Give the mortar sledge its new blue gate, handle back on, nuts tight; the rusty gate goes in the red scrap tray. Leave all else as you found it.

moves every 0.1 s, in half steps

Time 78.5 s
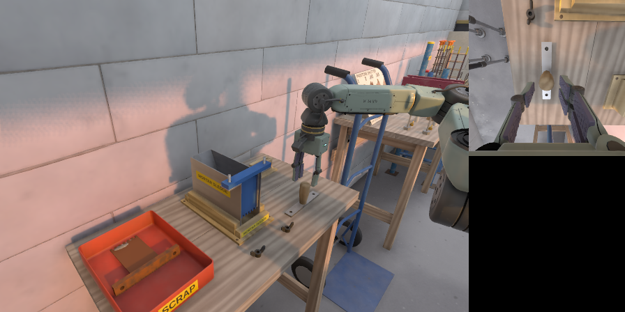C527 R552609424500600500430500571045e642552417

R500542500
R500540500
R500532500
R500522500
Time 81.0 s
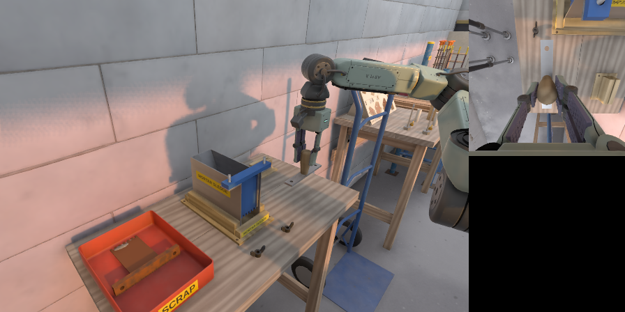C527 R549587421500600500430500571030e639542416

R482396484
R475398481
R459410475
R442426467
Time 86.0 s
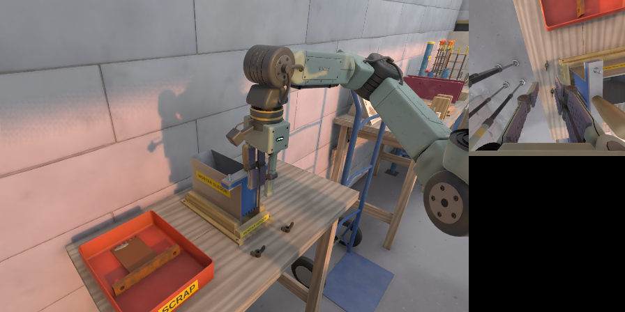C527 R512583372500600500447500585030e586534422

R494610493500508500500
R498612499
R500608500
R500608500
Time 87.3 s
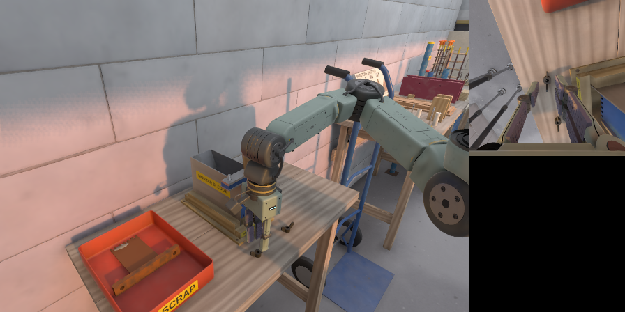C527 R512620371500600500450500586030e583549427

R500514500500502500500
R499528502
R499534502
R498532500
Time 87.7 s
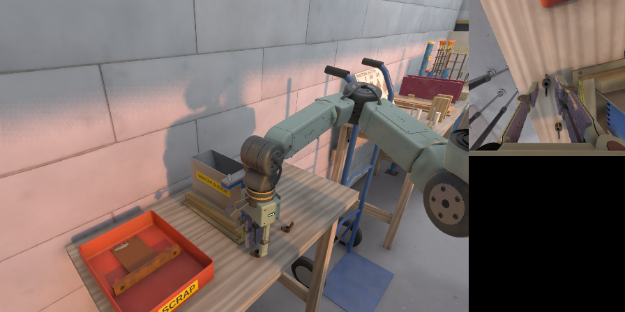C527 R512625372500600500450500587030e582551427

R500524500
R500516500
hold
hold
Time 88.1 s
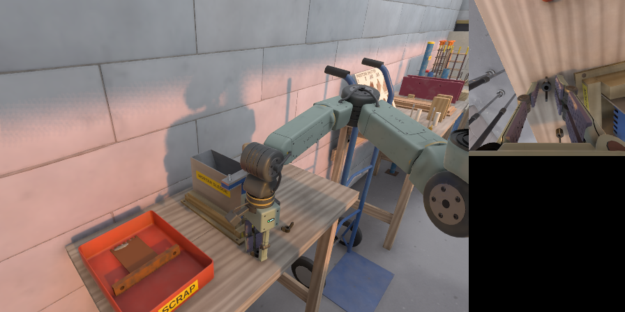C527 R512628372500600500450500587030e581553427

hold
R500500500500500500478
hold
hold
hold
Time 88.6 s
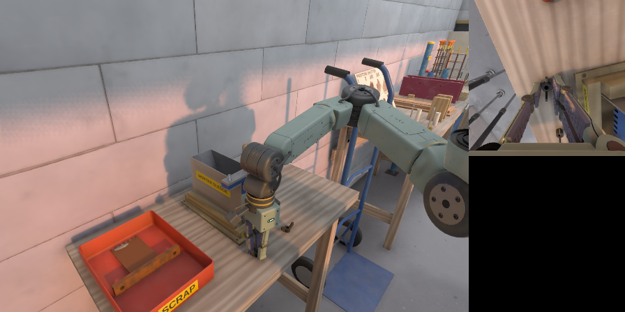C527 R512628372500600500450500587016e581553427

hold
hold
hold
hold
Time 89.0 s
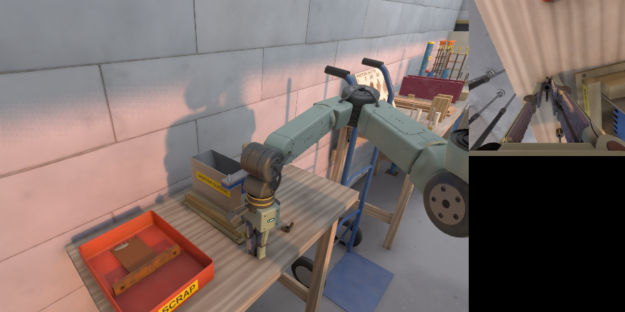C527 R512628372500600500450500587015e581553427

hold
hold
R500482500
R500458500
R500426500
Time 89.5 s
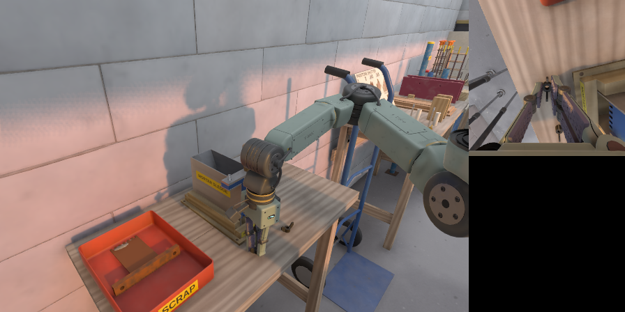C527 R512624372500600500450500587015e582551427

R500402500
R500390500e512456491
R500388500e510458489
R500392500
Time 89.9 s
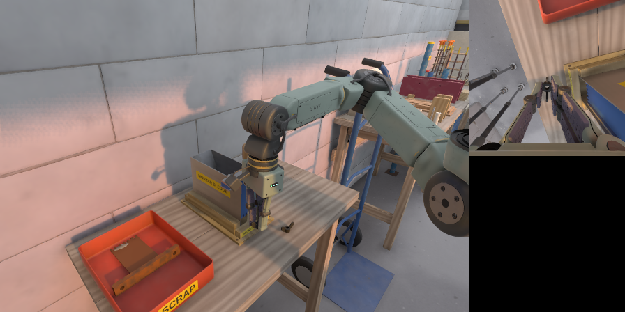C527 R512602372500600500450500587015e585542425

R500400500500494498500
R500418500500462500500
R498436500500428500500
R498448500500408498500
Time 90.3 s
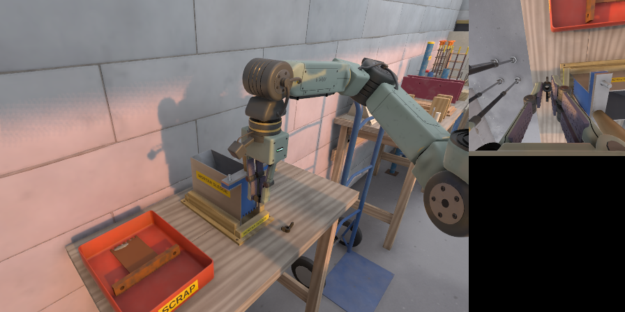C527 R512585372499600500430500571015e585538424

R497450503500402498500
R492456508500398500500e487498497
R485464514500398500500e488490495
R480474519502398500500e490488494
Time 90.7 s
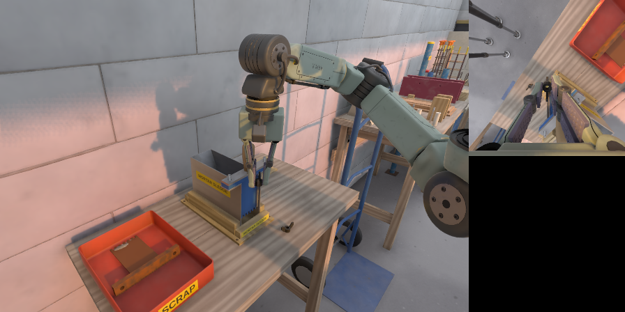C527 R510575373500600499400500507015e581539423

R475484523500398500500e490492494
R471492526500398500500e489498497
R468498529500398502500e491494496
R465502533500396502500e485504498
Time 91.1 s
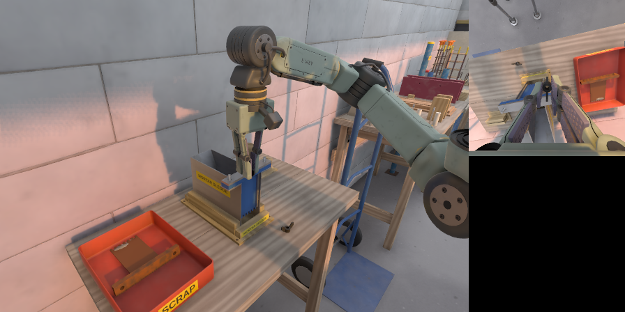C527 R504573378500600499421500439015e578538423

R462504536500396502500e484500496
R460506537500398500500e479508497
R463506536502406501500e475518500
R473512525502428501500e485510499
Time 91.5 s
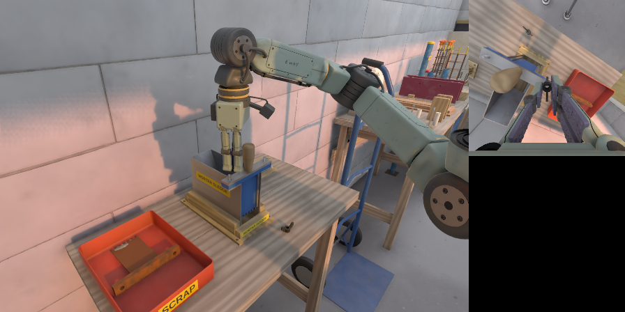C527 R496574386500600500481500402015e574541422

R483516516500456502500e500494498
R494512508500480500500e503490497
R499508502
R500506500
